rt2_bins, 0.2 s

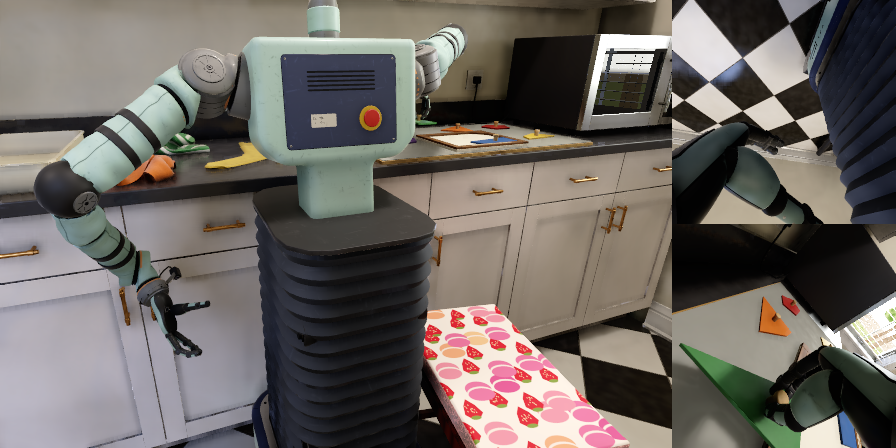R 552 -538 994, -2 -3 -100, -4 -100 3, 8, tips 12 27 104, 18 47 105, 3 47 105. L -40 306 674, -58 -81 -4, 37 -31 88, 81, tips 13 10 103, 18 -89 104, 3 -89 105. Base. Camera -840 304 1201, 87 -32 -37, -35 -94 0

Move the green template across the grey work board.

0 145 91 127 128 127 142 255 128 128 128 128 128 128 128 128 128 128 128 128 128 128 128 0 128 128 128 128 128 128 128 128 128 128 128 128
